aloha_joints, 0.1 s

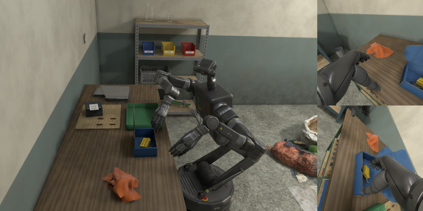R joints 120 0 -87 89 -107 68 -140, 487 180 132, 23 -8 -97, 61 79 7, 77, tips 15 1 124, 21 93 126, 4 93 126, -13 93 122, -27 91 108. L joints -19 80 59 119 70 -71 74, 476 454 160, 46 -37 -81, -74 -67 -11, 96, tips 15 9 124, 21 -102 125, 4 -103 125, -12 -103 122, -27 -95 107. Torso joints 168. Base. Camera 909 1479 967, -27 -85 -46, -96 28 4
[-0.330, 1.404, 1.029, 2.074, 1.223, -1.239, 1.284, 1.00, 0.015, 0.009, 0.124, 0.021, -0.102, 0.125, 0.004, -0.103, 0.125, -0.012, -0.103, 0.122, -0.027, -0.095, 0.107, 2.098, -0.003, -1.527, 1.553, -1.861, 1.183, -2.444, 0.80, 0.015, 0.001, 0.124, 0.021, 0.093, 0.126, 0.004, 0.093, 0.126, -0.013, 0.093, 0.122, -0.027, 0.091, 0.108, 0.168, 0.000, 0.000, 0.000]

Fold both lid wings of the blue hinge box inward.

[-0.325, 1.437, 1.011, 2.064, 1.218, -1.208, 1.350, 0.79, 0.015, -0.003, 0.125, 0.021, -0.090, 0.125, 0.004, -0.091, 0.125, -0.012, -0.092, 0.122, -0.027, -0.090, 0.109, 2.085, 0.098, -1.537, 1.688, -1.978, 1.171, -2.224, 0.71, 0.015, 0.006, 0.124, 0.021, 0.089, 0.126, 0.004, 0.088, 0.126, -0.013, 0.088, 0.122, -0.027, 0.089, 0.109, 0.168, 0.000, 0.000, 0.000]
